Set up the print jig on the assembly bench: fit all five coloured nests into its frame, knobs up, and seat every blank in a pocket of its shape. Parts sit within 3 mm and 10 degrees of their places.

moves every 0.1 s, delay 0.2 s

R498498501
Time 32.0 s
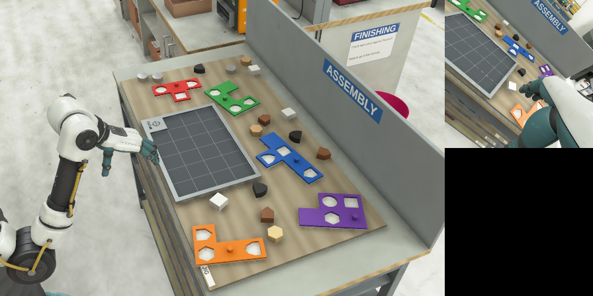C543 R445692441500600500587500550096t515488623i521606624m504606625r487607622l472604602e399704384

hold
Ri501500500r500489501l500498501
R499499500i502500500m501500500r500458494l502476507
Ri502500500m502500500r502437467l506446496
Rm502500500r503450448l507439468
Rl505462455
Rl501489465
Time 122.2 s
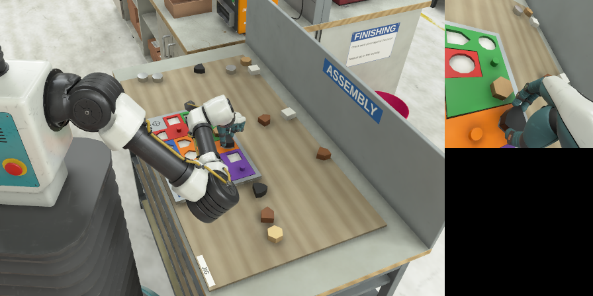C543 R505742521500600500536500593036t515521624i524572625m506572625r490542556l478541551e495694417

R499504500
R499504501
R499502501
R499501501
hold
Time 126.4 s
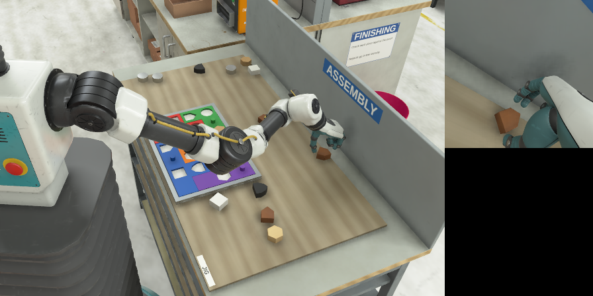C543 R583743511500600500594500533054t515513624i524581626m507581626r490540566l478539559e503684444

hold
R498497498
hold
hold
hold
R499500499
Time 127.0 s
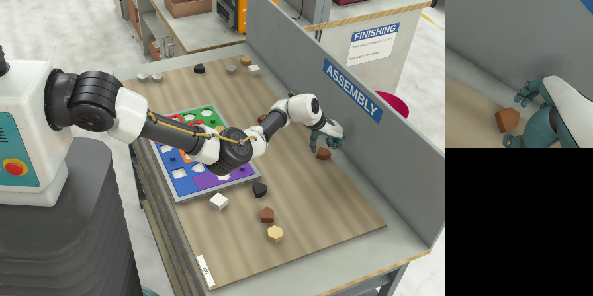C543 R582742511500600500594500533054t515513624i524581626m507581626r490540566l478539559e503684443

R499503499
R498507499
R498509499t500505500i500495500m500495500
R498508499
R498505499t500505500i500495500m500494500
R498502500t500504500i500494500m500494500
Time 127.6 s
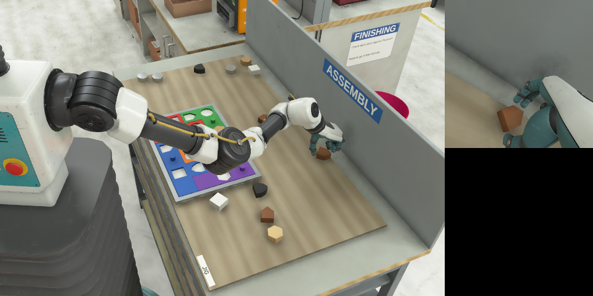C543 R583746510500600500594500533049t515515624i524579626m506579626r490540566l478539559e502685445

Rt500504500i500494500m500494500
Rt500499500i500497500m500499500
Rt501505499i499498499m500498499r500500499
Rt501511498i499496499m500496498r500500497l500500498
Rt501515498i499494499m500494498l501500497
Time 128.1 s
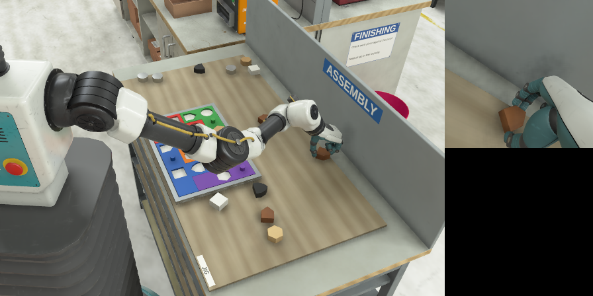C543 R583748511500600500594500533042t515517625i524573626m507574626r490540566l478539559e501686446

Rt501514498r500500497
Rt501512498r500500497l501501498
Rt500509499r500500497l501501498
Rm499495499r500500497l500500498
Rr500500497l500500498
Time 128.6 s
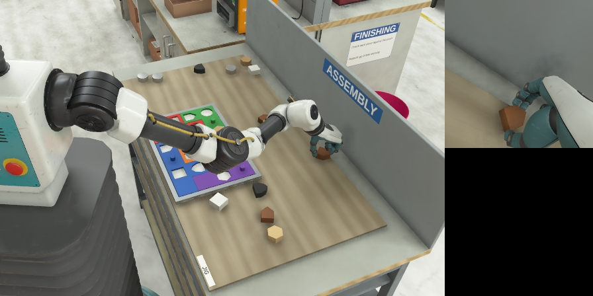C543 R582748511500600500594500533039t515519624i524574626m507573625r490540562l479540556e501686446

R499495499i500495499l500500498
R498491499t501509498i500494499m500495499r500501497l500501498
R498483499t501503499m500498500r500501498
R496475499r499502499
R489471499500498500500
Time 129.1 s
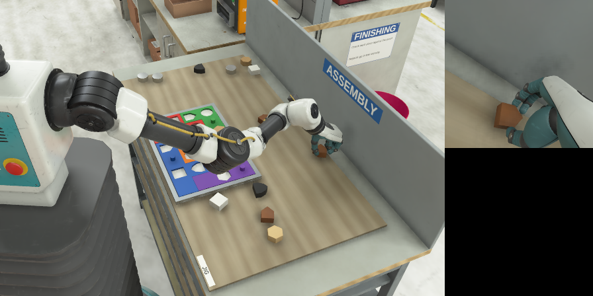C543 R583746511500600500594500533030t515524624i524571625m506567624r490541558l479541552e501685446

R477473501500496500500t501504500r500501501
R462480503500493500500
R447489505500490501500t501506499m500499500
R436495505500487501500t501507499i499495499m500498500r500500499
R430498506500486501500t502508499i499494499r499501499l500501499
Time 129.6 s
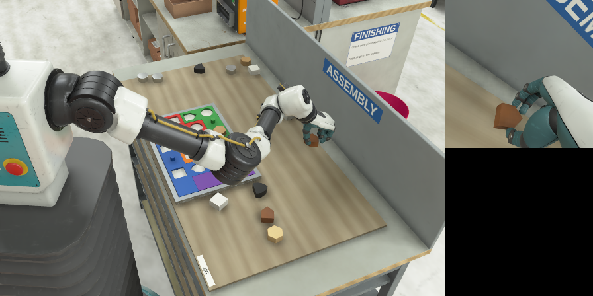C543 R572735512501600500592499539030t515523624i524570625m506567624r490542558l478541552e507680433

R429499506500486501500t502509498i499493498m500498499r499501498
R429499507500486501500t502510498i499492498m500498499
R429499507500485501500t502510498
R430499507500486501500t501510498i499493499m500497500
R430499507500486500500t500506499i500496500m500497500
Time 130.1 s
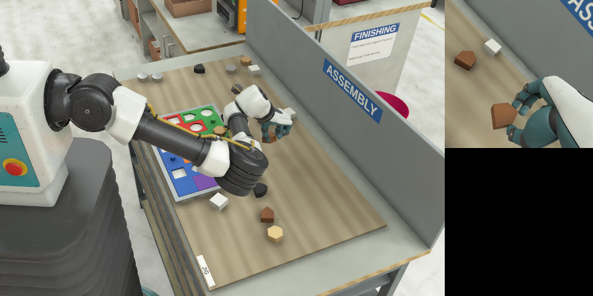C543 R538735515501600500580499560019t516530623i523565624m506564623r490543556l478542551e510674420

R432499508500486500500t499496502i501501502m501499502r501497510l501497508
R454499506t499496503i501500502m501499502
R481499503500496501500t499498502i500499501m500498501
R498499501t499502501i500495500m500495500
Rt500505500i500495500m500495500l500500501
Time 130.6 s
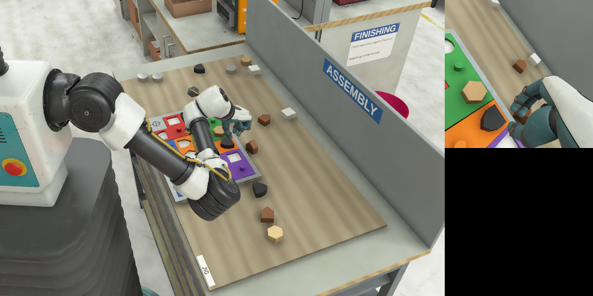C543 R510735517500600500567500574015t515532624i524562625m507561625r490540565l479539558e496694418

Rt500505500i500495500m500495500
Rt500505500i500495500m500495500
Rt499500500i500498500m500499500
Rt500485500i500516500m500517500
R499498501t500476500i501524500m500520500
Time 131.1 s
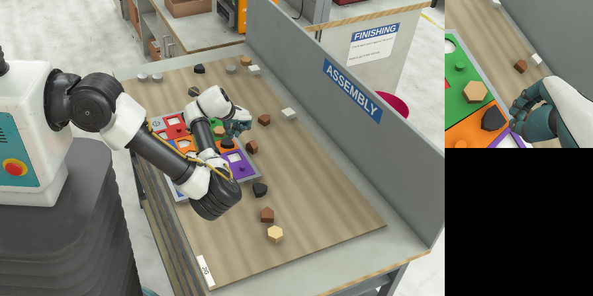C543 R510735517500600500566500575001t515538624i524555626m506554625r490540566l479539560e496693418

Ri500521500m500522500
Ri500511500
hold
hold
hold
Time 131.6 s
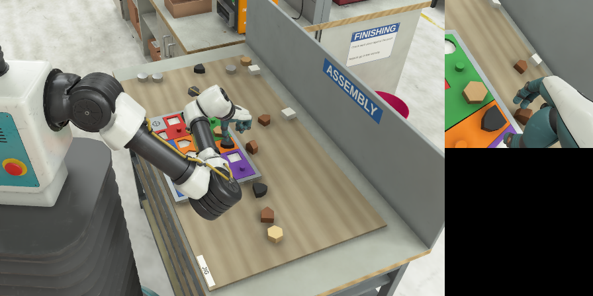C543 R510735518500600500566500575049t515515625i524579626m507579626r490540566l479539560e496693418

hold
R499498500
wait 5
R499499501
hold
hold
R502500501500501499500t500504500i500497500m500497500
R507501501501502499500t500507500i500494500m500495500
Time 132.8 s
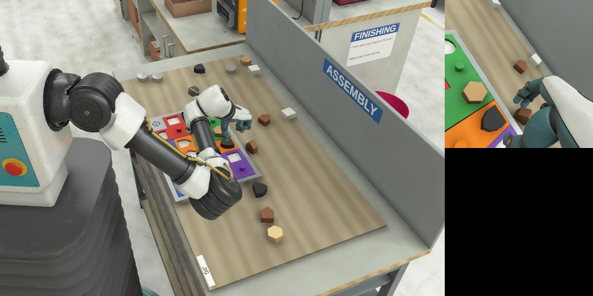C543 R510734518500600500566500575051t515514624i524579626m507580626r490540566l479539560e497693418

R515503501502504497500i500494500m500495500
R523504500503506496500t500505500i500495500m500495500
R526505500504507496500t500502500m500498500
R526505500504507496500t500507499i499495499m500496499r500500498l500500499
R520504501503505496500t500502499i499498499m500498499r499500500l500501500
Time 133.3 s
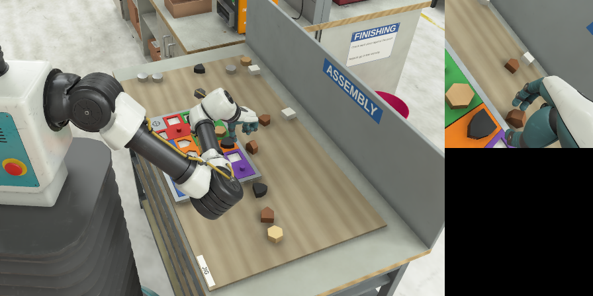C543 R517736518504600503571495570037t515521624i524572626m506574625r490540566l479539560e497692418

R512502501502504497500t499500500i500500499m500498500l501500500
R505500501t500498500i500502500r500500501l500500501
R501499500
Rt500499500
hold
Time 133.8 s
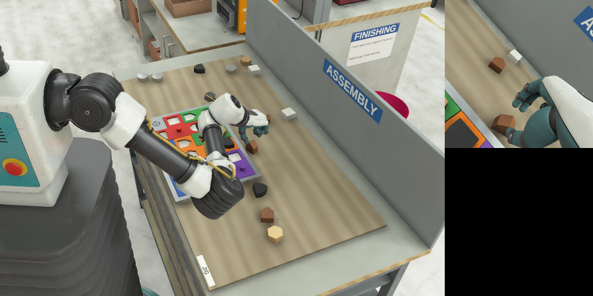C543 R525738518508599507575490565033t515523624i523571625m506571625r490540566l479539560e498691417

hold
R499502500
R499506500
R499511500
R499515500t500504500i500496500m500495500
R499514500
R499510500i500496500m500495500
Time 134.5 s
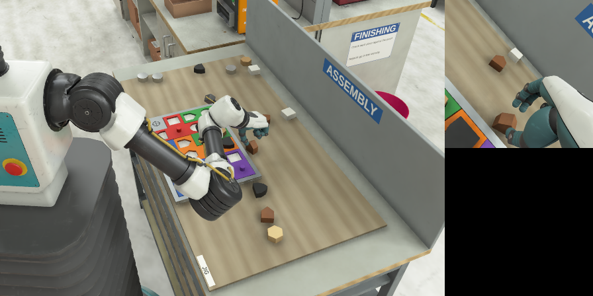C543 R525740518508599507575489565033t515523624i523571625m506571625r490540566l478539560e496693417

Rt500503500i500496500m500495500
Rt500503500i500496500m500495500
Rt500503500i500496500m500495500
Rt500499500i500496500m500499500
Ri500496500
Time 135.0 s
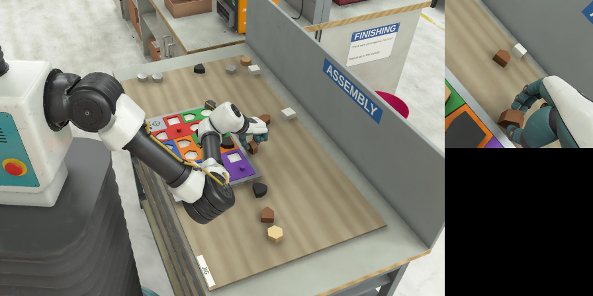C543 R525745518508599507575489565021t515527624i523565625m506563626r490540566l478539560e493697418

Rt500502500i500501500m500498499
Rt501508499i500500499m500496499r500500499l501500499
Rt501512497i500498499m500494498r500500497l501500497
R499499501t501512497i499495499m499494498
Ri499494499m499493497r500500497l501500497
